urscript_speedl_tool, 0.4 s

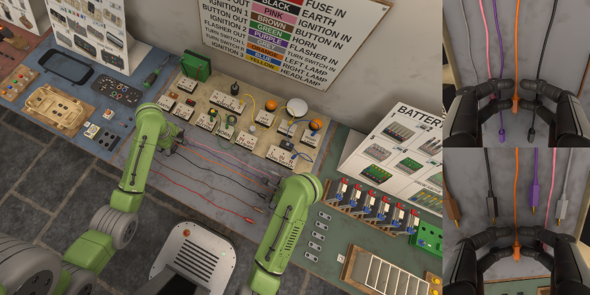R 204 791 95, 3 100 7, 46 -7 89, 6, tips 18 -12 131, 18 10 131, -18 13 131, -18 -12 131. L -196 790 302, 4 99 10, -45 10 -89, 7, tips 18 12 130, 18 -11 130, -18 -13 130, -18 12 131. Base. Camera 790, -1 94 34, 100 1 0

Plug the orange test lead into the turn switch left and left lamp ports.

speedl(in_tool([0.000, 0.000, 0.000, 0.00, 0.00, 0.00]), a=5) # right
rq_move(255) # right
set_thumb([0.000, 0.012, 0.000]) # right
set_index([0.000, -0.014, 0.000]) # right
set_middle([0.000, 0.005, -0.001]) # right
set_ring([0.000, -0.006, 0.001]) # right
speedl(in_tool([0.000, 0.000, 0.000, 0.00, 0.00, 0.00]), a=5) # left
rq_move(255) # left
set_thumb([0.000, -0.012, 0.000]) # left
set_index([0.000, 0.015, 0.000]) # left
set_middle([0.000, -0.004, 0.000]) # left
set_ring([0.000, 0.004, 0.001]) # left
set_base([0.000, 0.000, 0.000])
